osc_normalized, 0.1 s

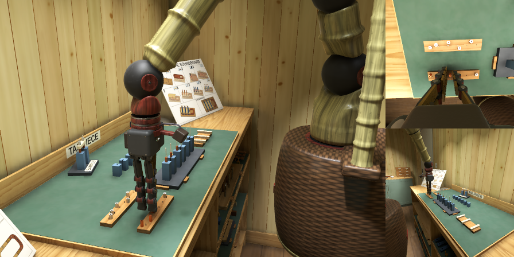R 407 436 58, 0 0 -100, 17 -99 0, 15. Camera 16 1031 444, 41 -87 -29, -90 -43 0

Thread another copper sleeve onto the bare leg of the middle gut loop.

[0.000, 0.002, -0.014, 0.000, 0.000, 0.000, 0.77]
